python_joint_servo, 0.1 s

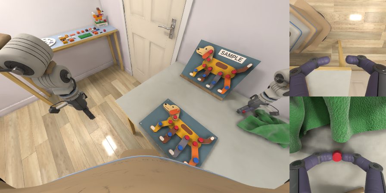R joints 85 52 -123 36 -61 28 -20, 385 -619 -2, 0 0 -100, -22 98 0, 15, tips 0 -17 129, 0 14 129. L joints 116 41 -117 129 -70 7 41, 314 269 123, 0 0 -100, 70 71 0, 31, tips 0 24 130, 0 -23 131. Torso joints 473. Base. Head 0 53. Camera 97 -1 554, 59 0 -80, 0 -100 0
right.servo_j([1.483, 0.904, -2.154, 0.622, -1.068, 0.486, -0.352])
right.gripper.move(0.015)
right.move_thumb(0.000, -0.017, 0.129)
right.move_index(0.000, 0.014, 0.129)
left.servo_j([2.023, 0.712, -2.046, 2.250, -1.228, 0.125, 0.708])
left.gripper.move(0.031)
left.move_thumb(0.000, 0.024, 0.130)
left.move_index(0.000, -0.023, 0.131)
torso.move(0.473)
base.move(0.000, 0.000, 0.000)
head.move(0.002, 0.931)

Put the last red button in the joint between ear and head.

right.servo_j([1.499, 0.919, -2.141, 0.653, -1.082, 0.461, -0.349])
right.gripper.move(0.000)
right.move_thumb(0.000, -0.005, 0.122)
right.move_index(0.000, -0.005, 0.118)
base.move(0.000, 0.000, 0.001)
head.move(0.004, 0.931)
